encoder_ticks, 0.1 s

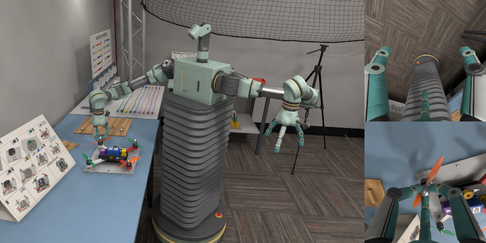R joints 49 44 -46 95 -165 130 87, 499 -316 81, 0 -1 -100, 12 99 -1, 14, tips 0 -15 146, 14 7 146, -13 7 147. L joints 93 110 -71 113 -138 143 -43, 204 579 304, 0 0 -100, 99 15 0, 142, tips 0 82 147, 71 -41 147, -71 -41 147. Torso joints 410. Base. Camera 1245 873 810, -71 -57 -41, -65 76 6
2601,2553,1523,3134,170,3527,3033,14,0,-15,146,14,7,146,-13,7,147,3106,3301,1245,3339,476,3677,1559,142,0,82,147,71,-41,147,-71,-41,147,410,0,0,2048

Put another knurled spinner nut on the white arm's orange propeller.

2600,2553,1524,3134,170,3527,3349,0,0,-15,145,13,7,145,-11,7,146,3105,3300,1245,3338,476,3677,1559,142,0,82,147,71,-41,147,-71,-41,147,410,0,0,2048
